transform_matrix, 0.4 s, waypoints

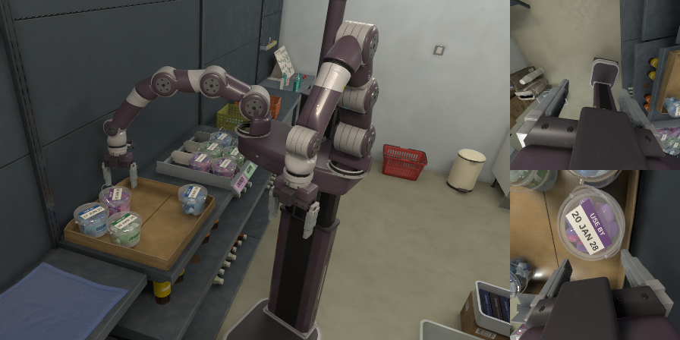R 371 -570 110, 9 15 -99, 50 -86 -8, 94. L 397 198 342, 0 0 -100, 0 -100 0, 94. Base. Camera 1075 550 905, -72 -50 -49, -61 79 9
right matrix: 0.859 0.504 0.087 0.371 0.489 -0.860 0.146 -0.570 0.148 -0.083 -0.985 0.110; gripper: 0.094
left matrix: 1.000 0.000 -0.001 0.397 0.000 -1.000 0.001 0.198 -0.001 -0.001 -1.000 0.342; gripper: 0.094
base: 0.000 0.000 0.000

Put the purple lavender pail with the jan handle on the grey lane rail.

right matrix: 0.622 0.783 0.006 0.416 0.783 -0.622 0.009 -0.548 0.010 -0.001 -1.000 0.125
left matrix: 1.000 0.000 -0.001 0.400 0.000 -1.000 0.000 0.197 -0.001 0.000 -1.000 0.342
